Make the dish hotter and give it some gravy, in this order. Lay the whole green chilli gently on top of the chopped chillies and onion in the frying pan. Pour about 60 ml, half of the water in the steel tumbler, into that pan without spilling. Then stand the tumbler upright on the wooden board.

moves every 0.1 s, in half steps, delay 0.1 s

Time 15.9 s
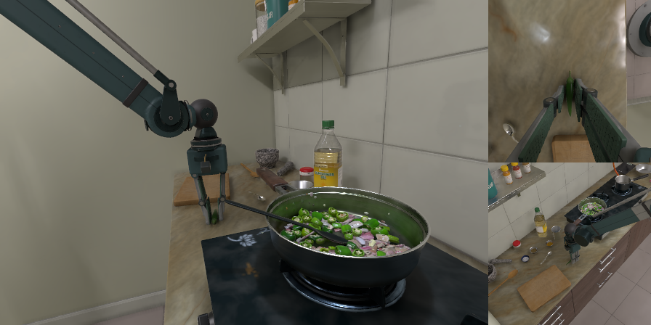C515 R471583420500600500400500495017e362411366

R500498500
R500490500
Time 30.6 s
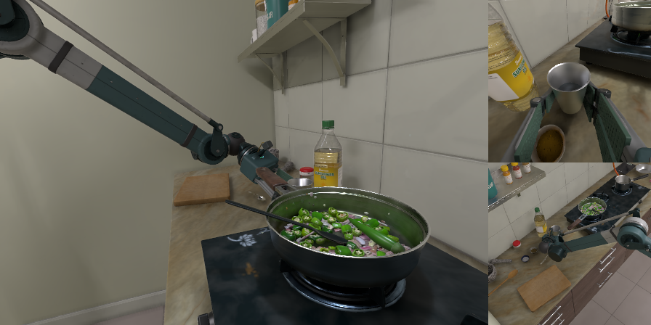C515 R536574418564550441429507429064e377452390

R499440498
R500452500
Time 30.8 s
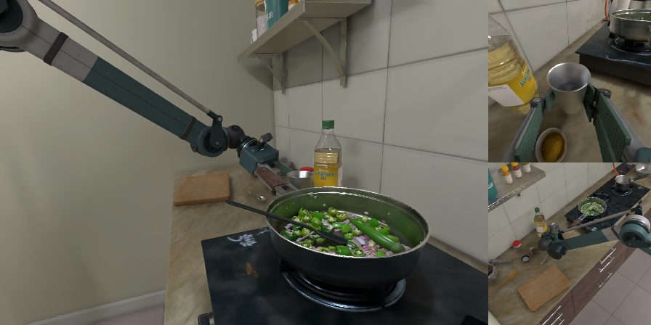C515 R536567418563550441429507430063e376448389

R500472500
hold
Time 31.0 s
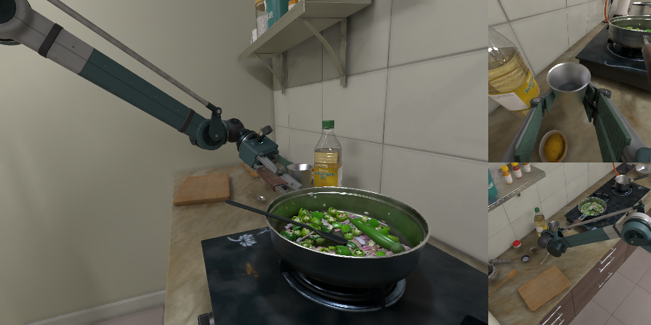C515 R536563418563551441429507430063e374445388

R500498500
hold
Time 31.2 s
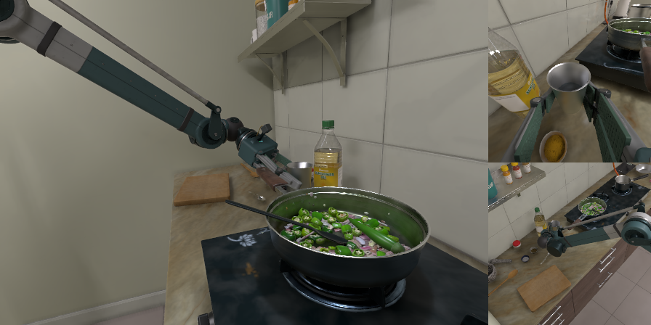C515 R536562418564550441430507429063e374444388

hold
R500486500
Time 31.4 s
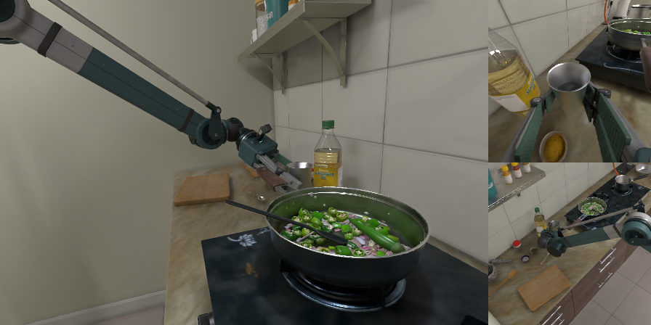C515 R536562418564550441429507429063e374444388

R500470500
R497450500504498505500
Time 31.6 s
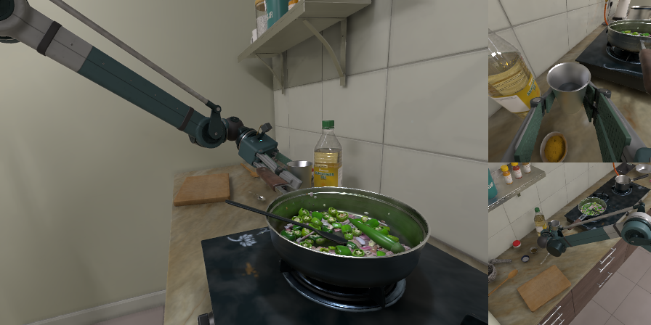C515 R536560418564550441429507430063e374444388

R497434497507498508500
R495414486511496509500
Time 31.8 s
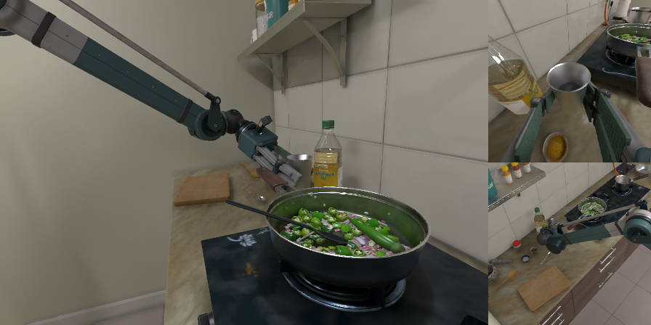C515 R536554418563552442430506429063e372440387

R495404476512494511500
R485404455513494512500
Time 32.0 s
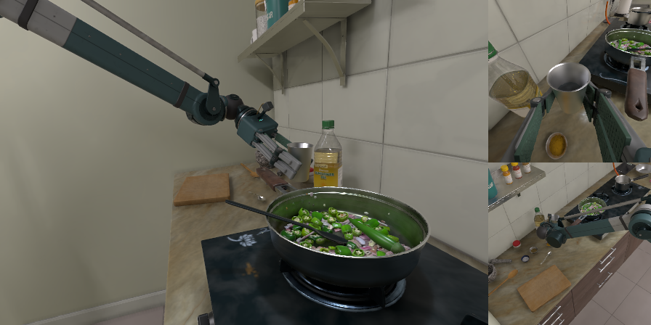C515 R535544416561557445430507429063e369432383

R478416442513494512500
R474434422512494514500
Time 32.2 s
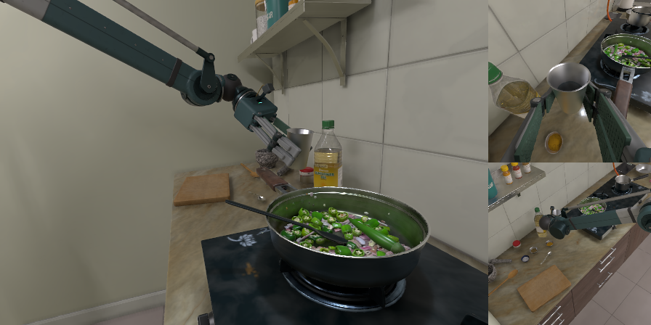C515 R533534411559564450432507427063e365422377

R470452412513496515500
R468470403513496515500
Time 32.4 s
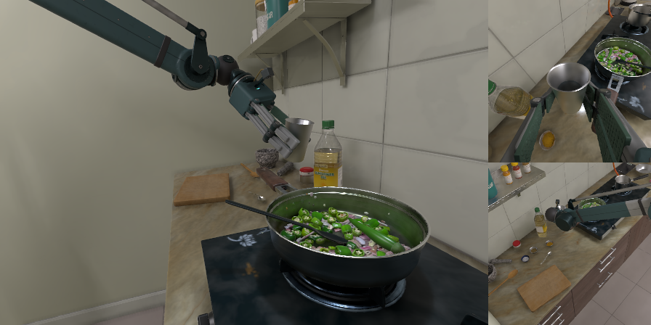C515 R530527402557569455433507426063e360412370

R465484403512496516500
R464494398512496516500
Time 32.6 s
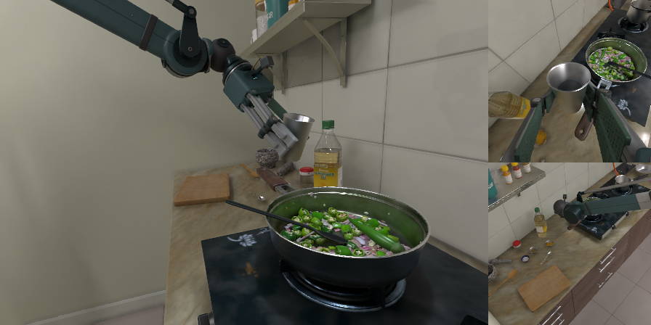C515 R527525391554574460434507425063e356404362

R464496398512496516500
R467496399512496516500
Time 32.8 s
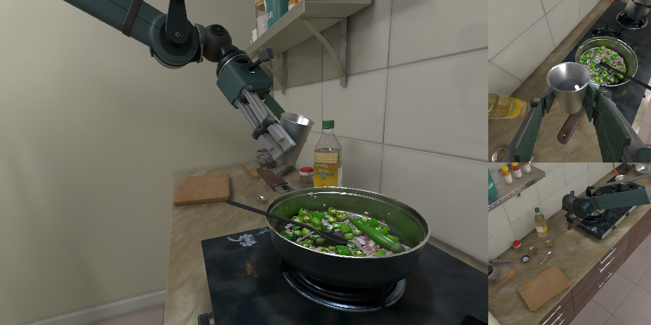C515 R522525379550579465435507424063e352398354

R468498403510498518500
R472498413509498516500
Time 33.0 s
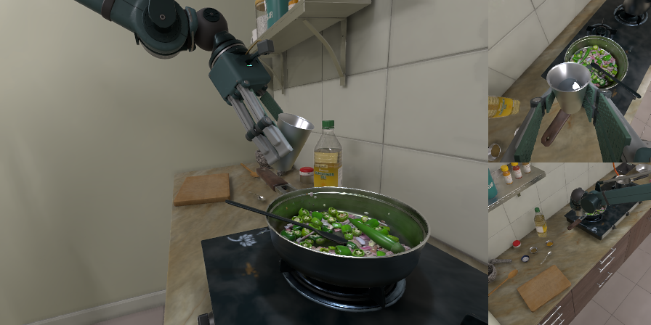C515 R519524368546584470436507423063e349393347

R475498429506498510500
R482498449502500506500
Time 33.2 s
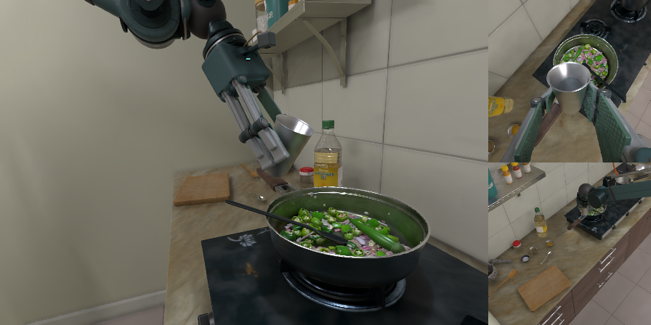C515 R516524359542587474437507423063e347390341

R488498468
R495500486
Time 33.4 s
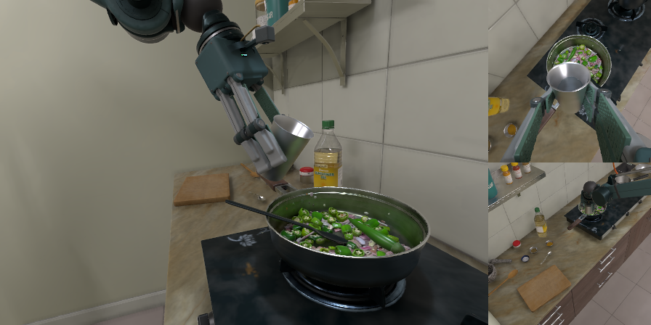C515 R514524354541588475437507422063e345388338

R499500496498500501500
hold
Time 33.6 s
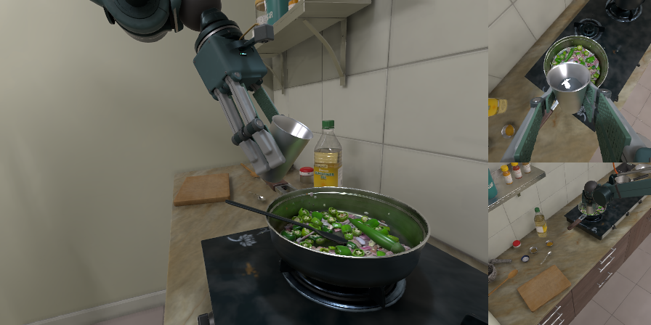C515 R513524353540588474437506423063e345388337

hold
R498504501505500506500
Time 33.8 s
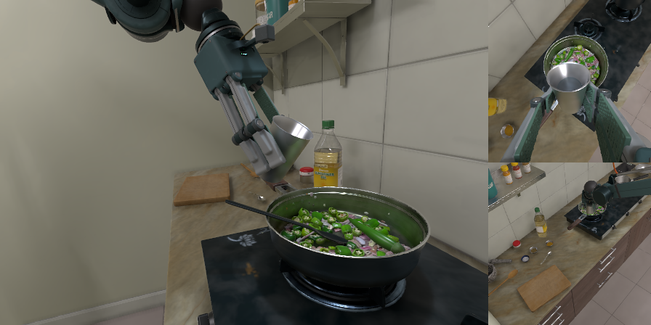C515 R513524353540588474437506423063e345388337

R498508501511500512500
R498514501516500521500
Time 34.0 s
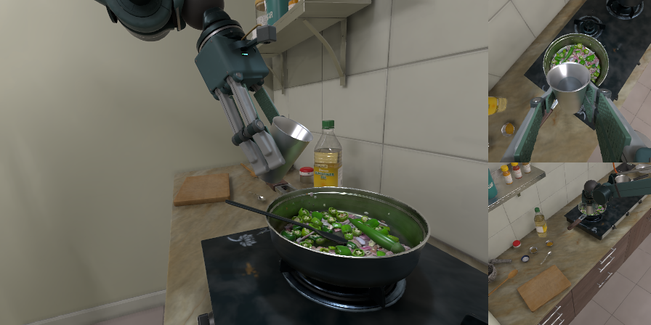C515 R513525353537590476437506423063e345388337

R495516504521500527500
R497520503524500530500
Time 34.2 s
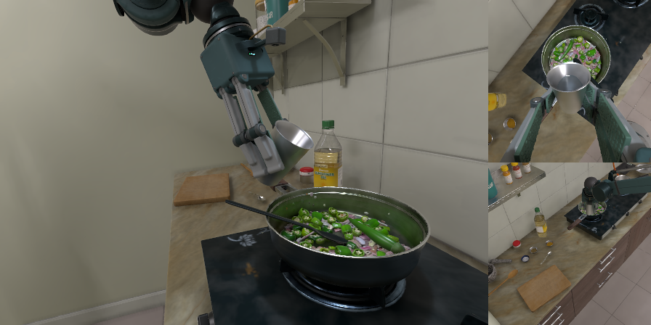C515 R513527354529594482436505423063e348390336

R498518501524500530500
R500516500522500528500
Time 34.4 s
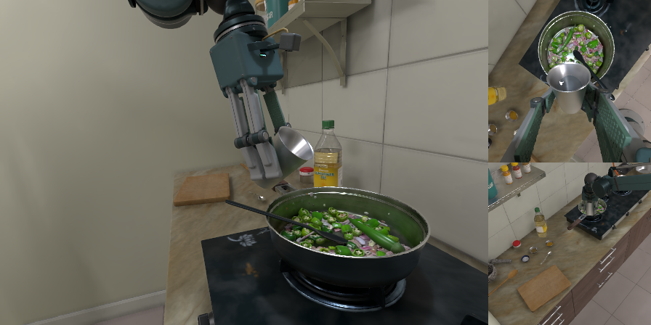C515 R512529354518598491436505424063e352393334

R500510497518500524500
R502506499514500519500
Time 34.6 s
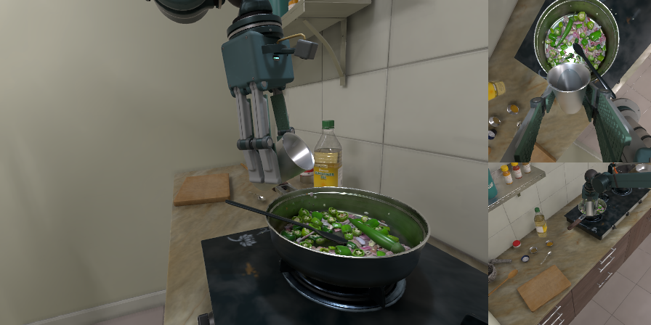C515 R513530354508600498435504424063e358397332

R500502500510500515500
R500502500506500510500
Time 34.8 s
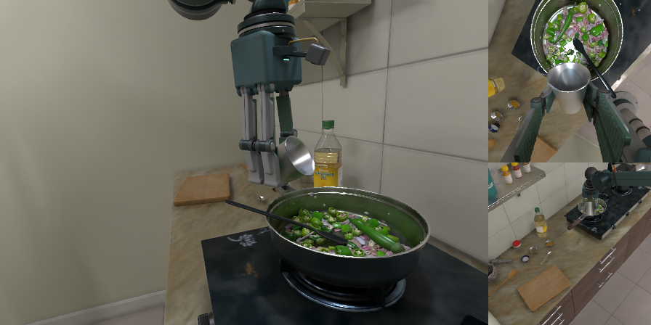C515 R513531354502600503435503424063e362400330

R500500500507500508500
R502500499505500506500
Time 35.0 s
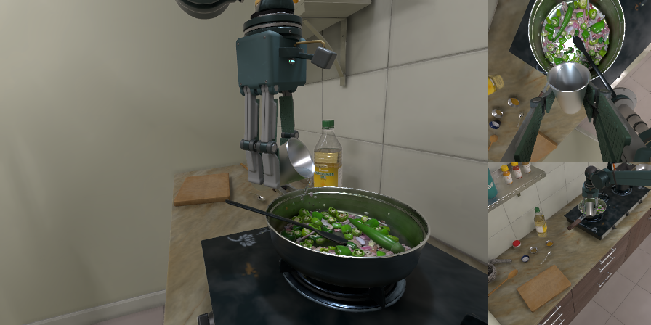C515 R513531354498600506435503424063e365403329

R502500499504500505500
R500500500504500505500
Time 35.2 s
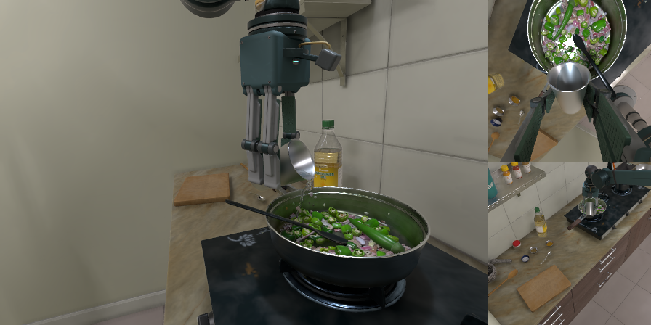C515 R513531354496600508435503424063e365404329

R500500497504500505500
R502500499504500505500
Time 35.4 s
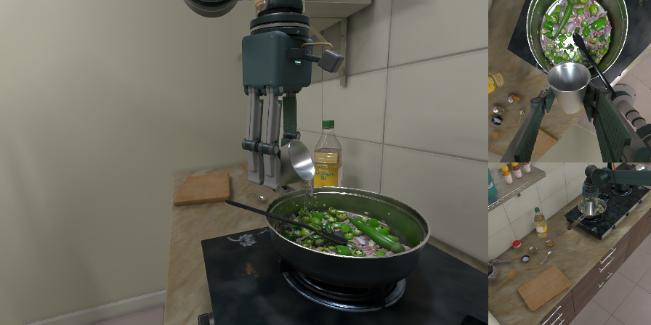C515 R513532354494599509435503424063e366404329

R500500500504500505500
R500502500502500506500
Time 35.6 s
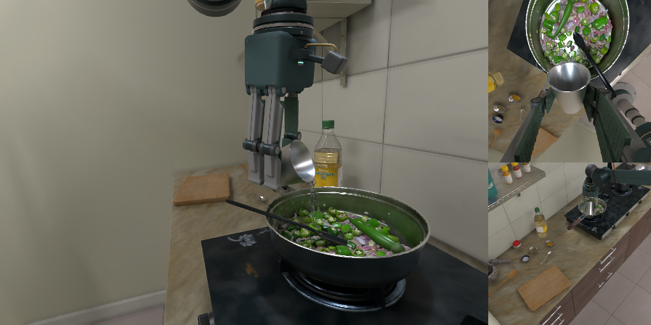C515 R513532353493599510435503424063e367405328

R500500500502500506500
R501500502504500505500
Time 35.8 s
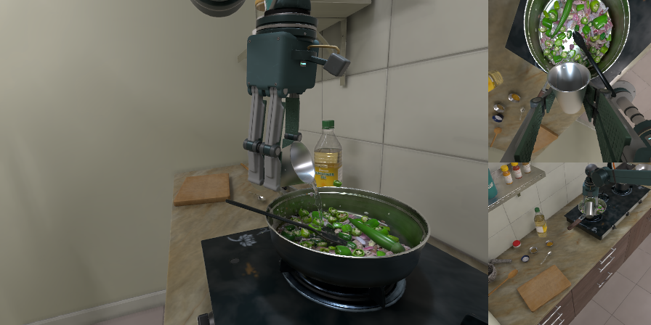C515 R513532353490599511434502425063e369407328

R500500500504500505500
R502500499503500503500
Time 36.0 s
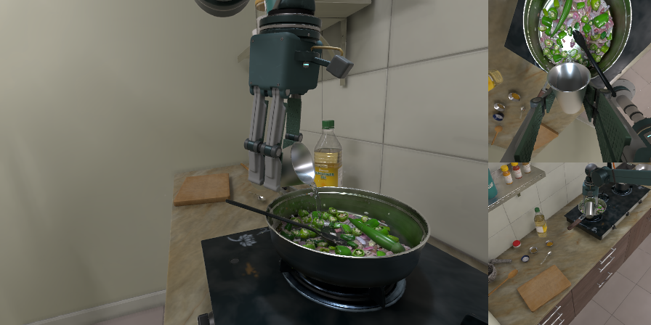C515 R513532353489599513434502425063e370408328

R502500499503500503500
R502500499504500505500
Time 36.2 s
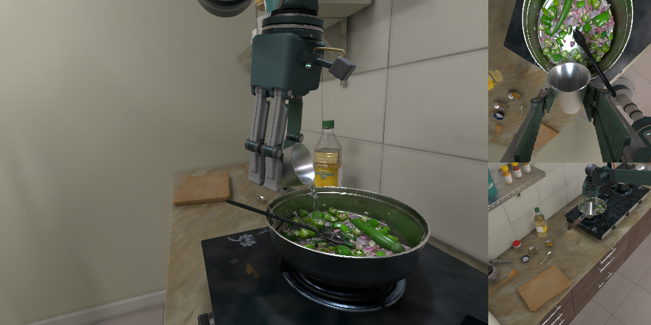C515 R513532353487598514434502425063e371409327

R502500499504500505500
R502500499504500505500
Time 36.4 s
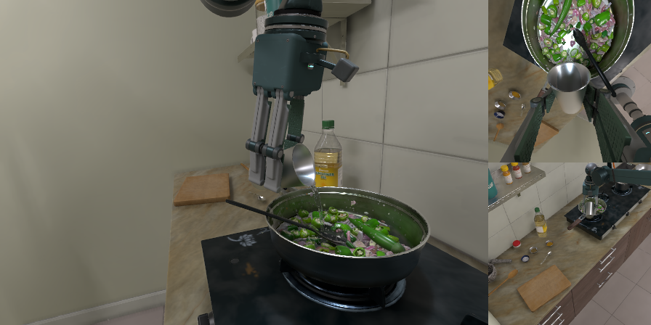C515 R513532353486598515434502425063e371410327

R500500497504500505500
hold
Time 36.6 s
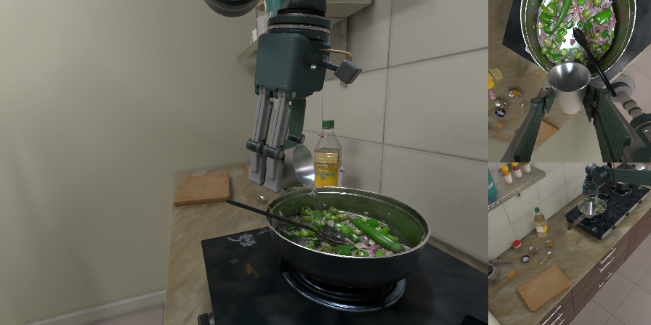C515 R513532353484597517434502425063e373411326

hold
hold
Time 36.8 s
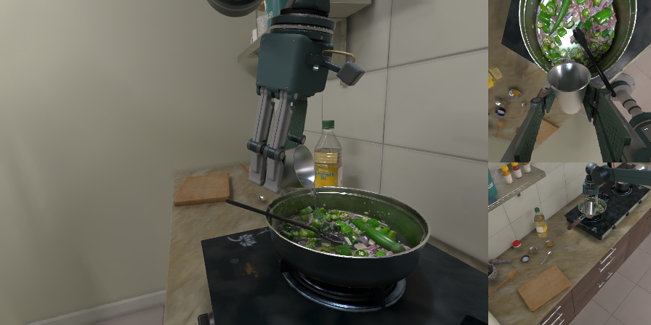C515 R513532353483597517434502425063e373412326

R498500501
R498498501495500494500
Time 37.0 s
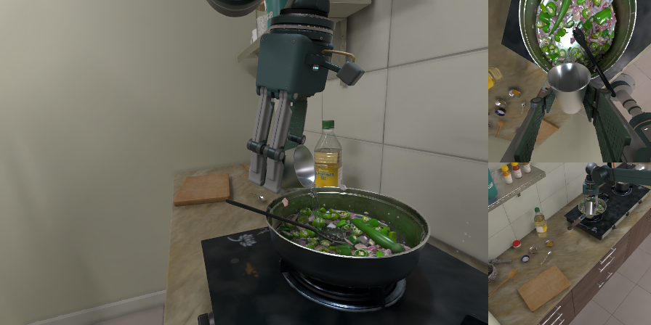C515 R513532353483597517434502425063e373411326

R498496501488500486500
R495492504482500476500
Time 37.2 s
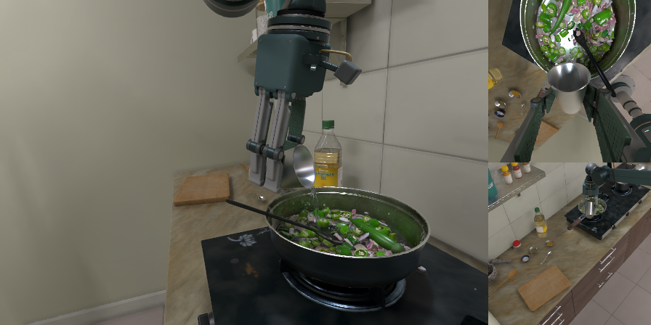C515 R513532353488598514434502425063e371409327

R495490504475500466500
R495486504471500461500
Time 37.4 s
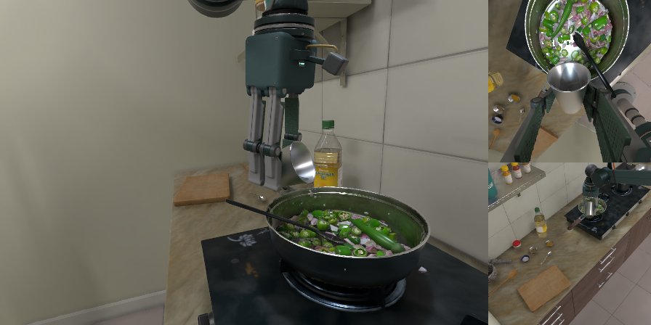C515 R513531354499600505435504424063e364402330

R498482501471500464500
R501484502479500473500
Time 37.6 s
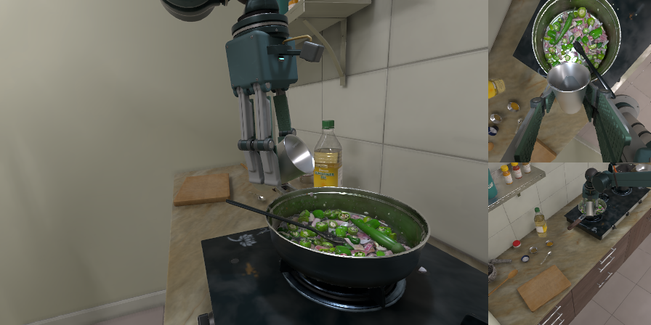C515 R513530354510599497435505424063e360398331

R501488502486500481500
R500494500
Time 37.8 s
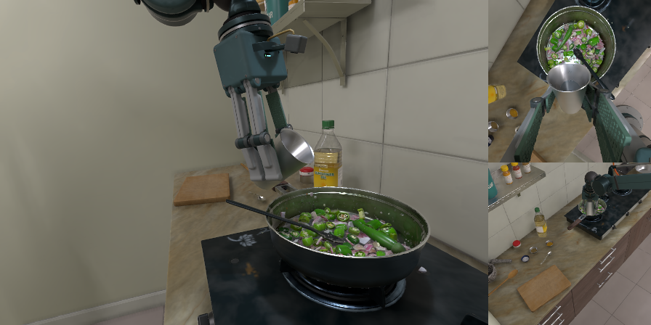C515 R513528354521597489436505424063e353393334

R500496500497500497500
hold
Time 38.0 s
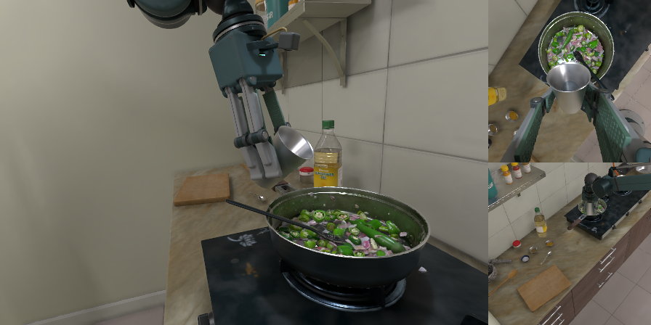C515 R513528354522597488436505424063e352393334

hold
hold
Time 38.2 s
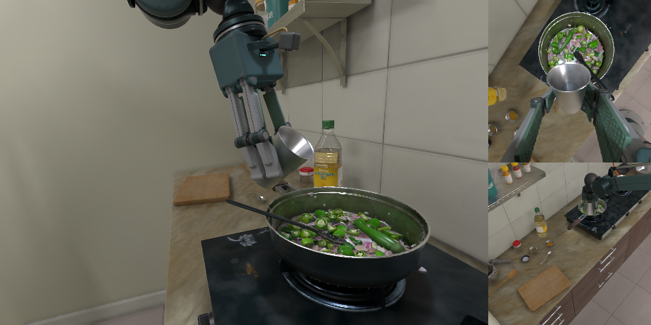C515 R513528354522597488436505424063e352393334

hold
hold
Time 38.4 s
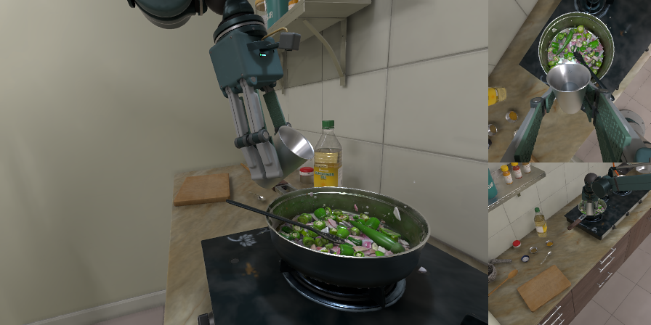C515 R513528354522597488436505424063e352393334

hold
R492500515
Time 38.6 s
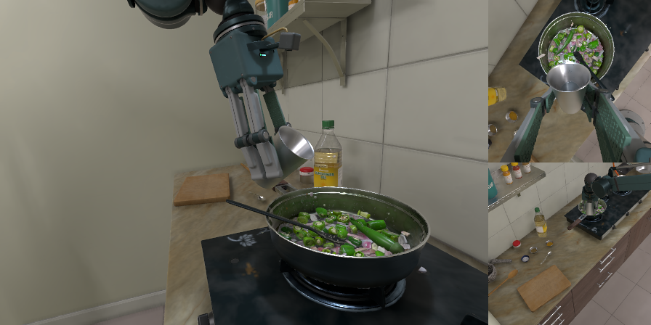C515 R513528354522597488436505424063e352393334

R484500533499500498500
R474498555493500492500
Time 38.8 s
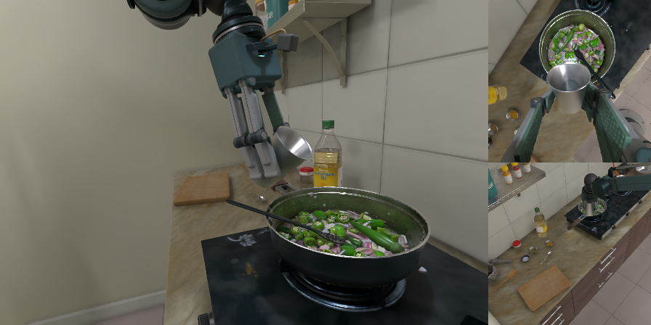C515 R512528356522597488436505424063e352392334

R465500573489500488500
R456504595486500481500
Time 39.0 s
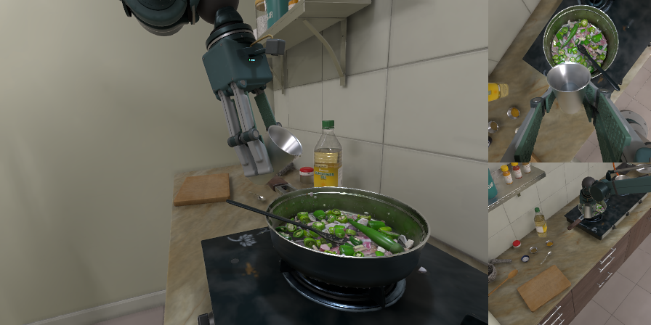C515 R508528363526596485436505423063e349391337

R450508607482500476500
R446512614480500475500
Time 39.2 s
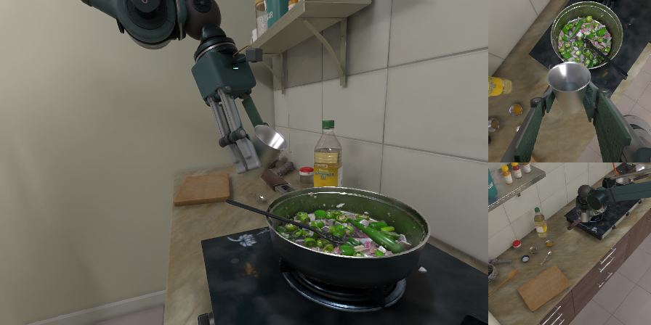C515 R504529374534592479436506423063e345389342

R447518616480500475500
R449524614480500475500
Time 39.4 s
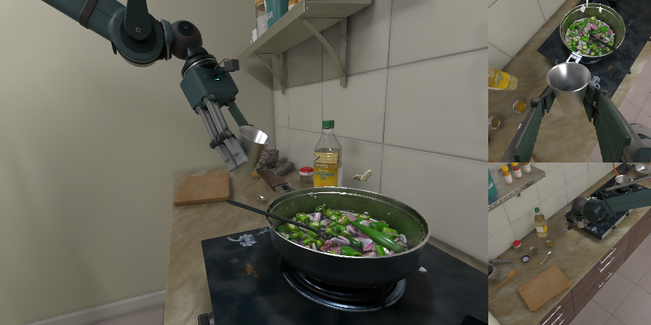C515 R497531386543586472437507423063e340387349

R447528613482500476500
R449534611482500476500
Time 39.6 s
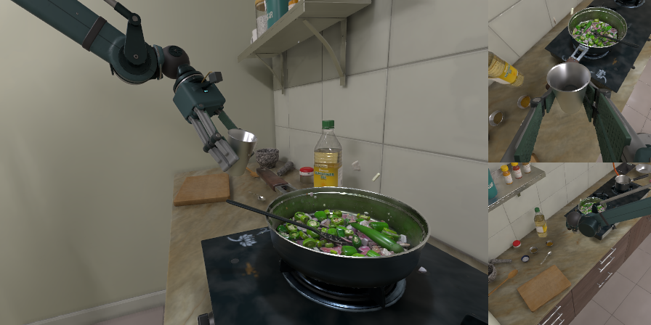C515 R492533399552578465438507422063e338389357

R450540610480500477500
R450544610479500476500
